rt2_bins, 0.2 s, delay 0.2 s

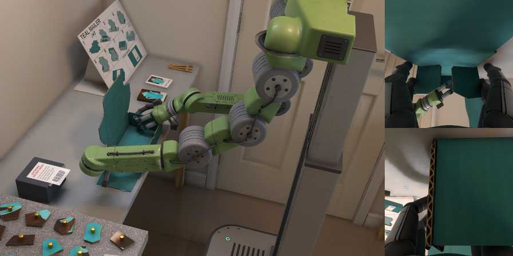R 565 -90 42, 83 2 -56, -3 100 -1, 2, tips 19 -15 145, 18 4 142, -18 3 141, -18 -15 144. L 539 126 26, -5 -79 -62, 100 -6 -1, 126, tips 18 76 145, 18 -78 144, -18 -77 145, -18 73 147. Base. Camera 62 1290 1135, 16 -78 -61, -96 -26 7

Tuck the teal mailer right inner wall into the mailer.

0 128 128 126 128 128 128 255 128 128 128 128 128 128 128 128 128 128 128 128 128 128 128 128 128 128 9 128 128 128 128 129 128 128 129 128 128 129 128 128 128 128
